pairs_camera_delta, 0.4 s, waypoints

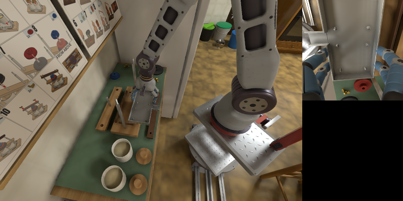R -36 -15 739, -9 60 79, -98 -18 2, 96, tips 18 -55 147, 18 57 147, -18 57 147, -18 -55 147. Base. Camera 688, 0 -61 -79

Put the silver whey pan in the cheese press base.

position x=-61 y=-9 z=+33 rotation rx=-0.2 ry=+0.9 rz=+0.0 grip=-15 thumb thumb_x=+0 thumb_y=+41 thumb_z=-6 index index_x=+0 index_y=-59 index_z=-12 middle middle_x=+0 middle_y=-59 middle_z=-12 ring ring_x=+0 ring_y=+59 ring_z=-14
